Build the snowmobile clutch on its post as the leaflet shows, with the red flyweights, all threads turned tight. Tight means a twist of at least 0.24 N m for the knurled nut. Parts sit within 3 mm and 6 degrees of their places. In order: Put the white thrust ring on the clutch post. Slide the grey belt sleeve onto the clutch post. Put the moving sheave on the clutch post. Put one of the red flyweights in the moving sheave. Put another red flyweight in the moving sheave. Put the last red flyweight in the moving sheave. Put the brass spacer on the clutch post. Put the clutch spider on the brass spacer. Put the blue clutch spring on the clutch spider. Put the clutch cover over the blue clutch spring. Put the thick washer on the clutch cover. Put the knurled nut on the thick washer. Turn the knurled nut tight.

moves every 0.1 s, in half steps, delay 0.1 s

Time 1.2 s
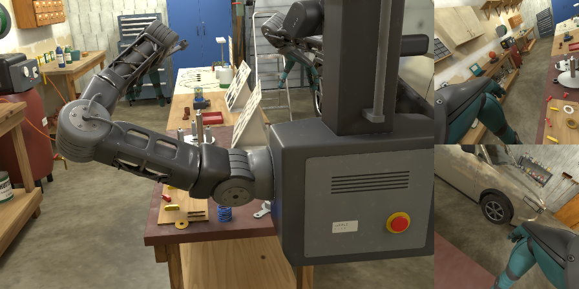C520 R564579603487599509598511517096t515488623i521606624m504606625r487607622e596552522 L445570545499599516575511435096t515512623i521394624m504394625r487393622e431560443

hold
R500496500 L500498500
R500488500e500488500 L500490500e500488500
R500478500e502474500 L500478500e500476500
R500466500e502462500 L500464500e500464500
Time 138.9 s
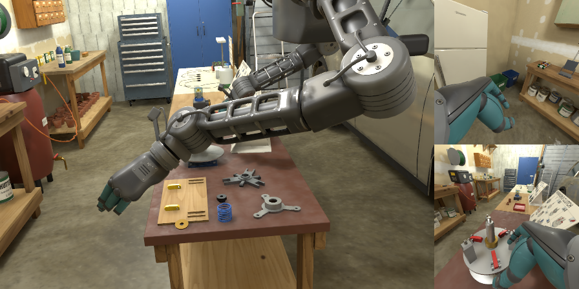C520 R493627659450587496496502600052t515501625i515592625m507543574r490540566e598545641 L441596435441574531546500589011t515472624i515435626m506457574r490459566e562535410

R532538471500460498500
R534538471500462498500
R534538471500462500500
R532538471500460500500e507486505
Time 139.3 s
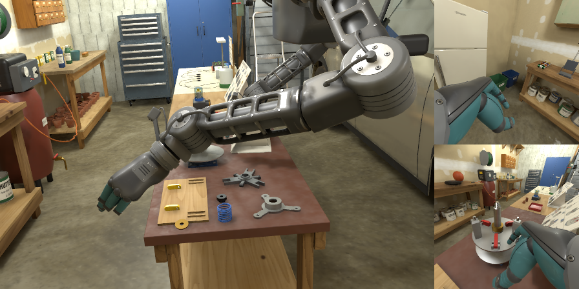C520 R500635652454587484469501595052t515501625i515592625m507543574r490540566e601539644 L441596435441574531546500589011t515472624i515435626m506457574r490459566e562535410

R532540471502460500500e504492503
R531538472502460500500e505500493
R530538470502462498500e509506479
R531538472500462498500e512514466
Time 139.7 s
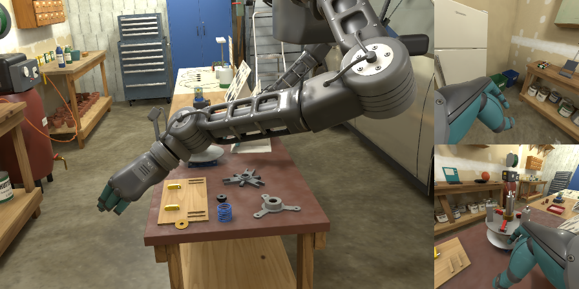C520 R507643646461588472443500582052t515501625i515592625m507543574r490540566e603537644 L441596435441574531546500589011t515472624i515435626m506457574r490459566e562535410

R529538472500462500500e515524446
R530538470502460500500
R532538469502460498500
R532540467502462498500
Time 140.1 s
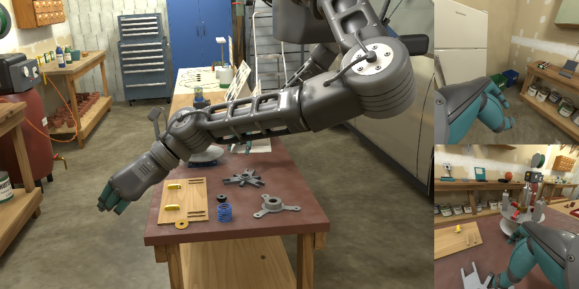C520 R512650640469588465425500566052t515501625i515592625m507543574r490540566e606542632 L441596435441574531546500589011t515472624i515435626m506457574r490459566e562535410

R530538470502462500500
R529536472502462500500
R523528479500468500500
R516520486500478500500
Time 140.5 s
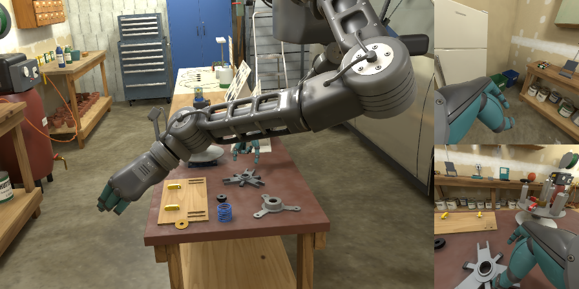C520 R519658633480589459410500543052t515501625i515592625m507543574r490540566e604549619 L441596435441574531546500589011t515472624i515435626m506457574r490459566e562535410

R509510491500488500500
hold
hold
hold
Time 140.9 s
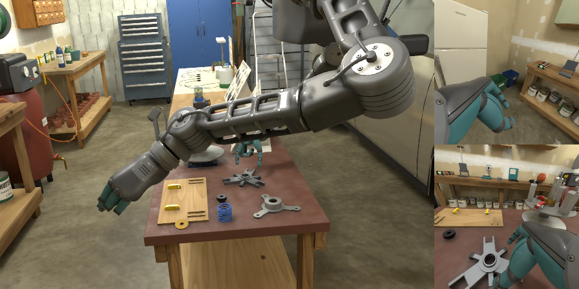C520 R521661631485589457406500533052t515501625i515592625m507543574r490540566e603551619 L441596435441574531546500589011t515472624i515435626m506457574r490459566e562535410

hold
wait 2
R492518483
R486536468500500498500e480518501
R483546462e473526498
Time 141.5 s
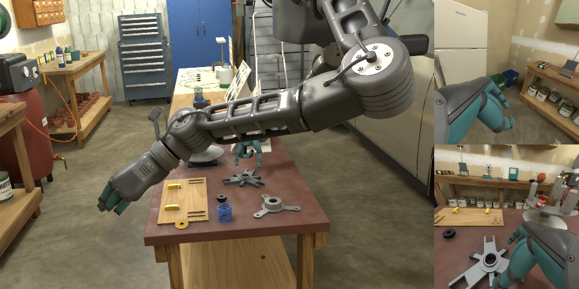C520 R520663629485589457406500533052t515501625i515592625m507543574r490540566e602551619 L441596435441574531546500589011t515472624i515435626m506457574r490459566e562535410

R491546475e472528488
R494540485
R497530490
R499516496
